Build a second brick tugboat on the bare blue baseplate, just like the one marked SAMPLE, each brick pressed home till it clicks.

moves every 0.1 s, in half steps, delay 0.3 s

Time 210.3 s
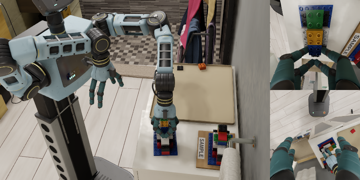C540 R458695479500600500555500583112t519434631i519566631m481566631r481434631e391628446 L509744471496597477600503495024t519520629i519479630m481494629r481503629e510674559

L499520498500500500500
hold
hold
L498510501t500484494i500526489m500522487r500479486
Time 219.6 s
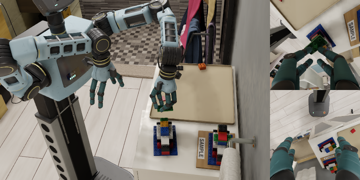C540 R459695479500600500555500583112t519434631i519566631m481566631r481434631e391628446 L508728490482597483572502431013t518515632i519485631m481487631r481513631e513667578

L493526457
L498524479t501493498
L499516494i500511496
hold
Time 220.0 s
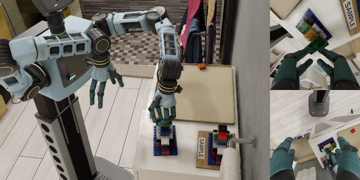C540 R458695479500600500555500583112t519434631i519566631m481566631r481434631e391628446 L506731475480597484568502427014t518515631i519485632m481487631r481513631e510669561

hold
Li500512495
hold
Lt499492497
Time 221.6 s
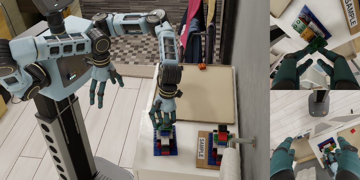C540 R458695479500600500555500583112t519434631i519566631m481566631r481434631e391628446 L506734473481597483568501426013t518515631i519485631m481487631r481513631e509671558

Lt500490496
hold
L499500503500498500500i500516493
L499504503
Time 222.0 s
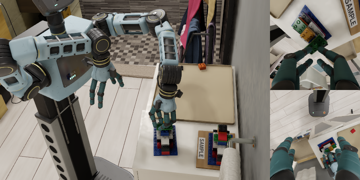C540 R458695479500600500555500583112t519434631i519566631m481566631r481434631e391628446 L506734473481597483568501426013t519515631i519485631m481487631r481513631e509671558

L499508503
L499510503
L499510503i500517493
Lt500489496
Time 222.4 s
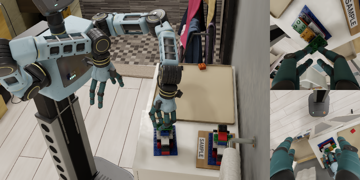C540 R458695479500600500555500583112t519434631i519566631m481566631r481434631e391628446 L506734473481597483568501427013t519515631i519485631m481487631r481513631e509671558

hold
hold
Lt499489496i500518492
hold
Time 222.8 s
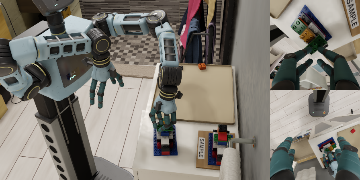C540 R459695479500600500555500583112t519434631i519566631m481566631r481434631e391628446 L506736473481597483568501427013t519515631i519485631m481487631r481513631e510672558

hold
hold
Lt500488495
Lt501488495
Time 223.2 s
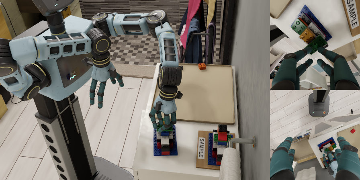C540 R458695479500600500555500583112t519434631i519566631m481566631r481434631e391628446 L506736473481597483568501427013t518515631i519485631m481487631r481513631e510672558

Li500519491
hold
hold
L498500501498498501500i500520491
L498502501498496501500
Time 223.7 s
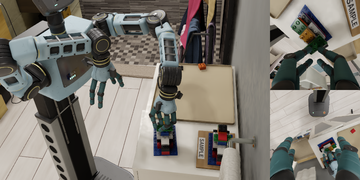C540 R459695479500600500555500583112t519434631i519566631m481566631r481434631e391628446 L506736473481597483568501427013t518514631i519485631m481487631r481513631e510672558

L498504501
L499506503t500487495
L499510503
L498516501i500521490
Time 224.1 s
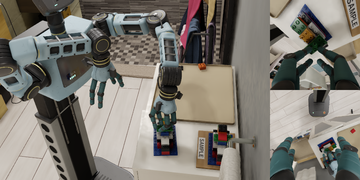C540 R458695479500600500555500583112t519434631i519566631m481566631r481434631e391628446 L506736473481597482569501428013t519515631i519485631m481487631r481513631e510672558

L496524502
L496530500
L496528500
Li500522490
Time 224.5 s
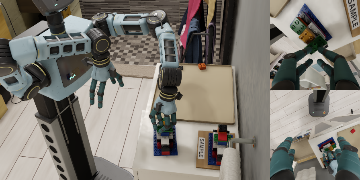C540 R458695479500600500555500583112t519434631i519566631m481566631r481434631e391628446 L506737473481597482570500428013t518515631i519485631m481487631r481513631e510673558

Lt500486495
hold
hold
L498512501t500491496i500517492m500495500r500505500
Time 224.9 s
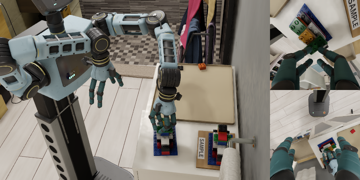C540 R458695480500600500555500583112t519434631i519566631m481566631r481434631e391627446 L506738473482597482570499428014t518515631i519485631m481487631r481513631e510673558

L499502503
L501498502t500492496i500516492
Lt500493497i500515493r500502500
L499488503
L498478505t501494497i500514494
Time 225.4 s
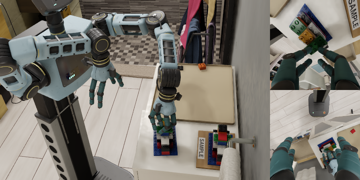C540 R458695479500600500555500583112t519434631i519566631m481566631r481434631e391628446 L506738473482597483570500428014t518515630i519485630m481484631r481516631e510673558

L503466516500498500500t501494498i500513494
L511460530500496500500t500500498i500507495m500494500r500506500
L524464557500494500500t500508500i500495499m500491500r500509500
L540470583500490500500t500514502i500482504r500508500
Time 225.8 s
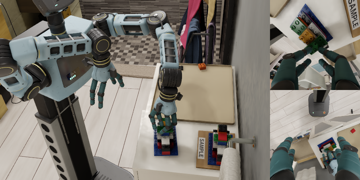C540 R459695479500600500555500583112t519434631i519566631m481566631r481434631e390628446 L507737473481597482570501428014t519516630i519485630m481482631r481518631e510673558

L551480609500488500500t500511502i500482505m500495500
L559488623500484500500i500487503
L562494630500482500500t500503501e509496622
L564498634501478502500e501500624
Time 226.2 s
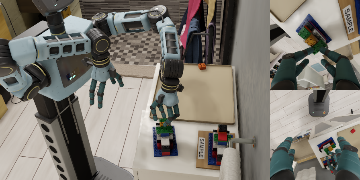C540 R458695479500600500555500583112t519434631i519566631m481566631r481434631e390628446 L509732478482597482571500430013t519519629i519489627m481476631r481524631e512670566

L562500635503474501500
L562500635503472501500
L562500635502468499500
L564500634502466499500
